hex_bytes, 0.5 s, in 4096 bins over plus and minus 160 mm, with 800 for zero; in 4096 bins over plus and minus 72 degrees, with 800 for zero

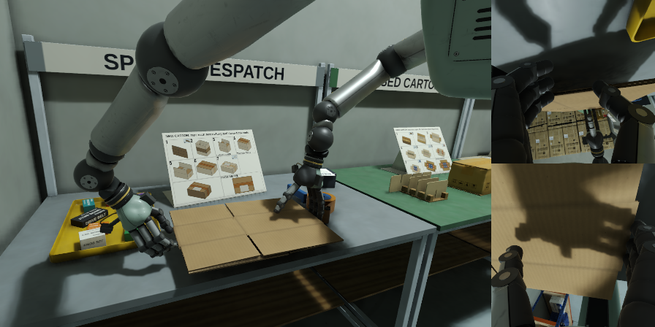R 176 348 772, -23 97 -10, 89 24 39, 126, tips 0 -76 145, 23 74 146, 0 74 146, -23 74 146. L -191 363 613, 57 78 26, -15 -21 97, 48, tips 0 34 145, 23 -32 147, 0 -32 147, -23 -32 147. Base. Camera 1247, 1 25 97, 100 -3 0

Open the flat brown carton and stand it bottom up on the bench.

7C67DF6858F28CD7B31288008008008008008008007EB7F98007F47FE7E67F77F67CC9A285C974800800800800800800800800800800800800800800800
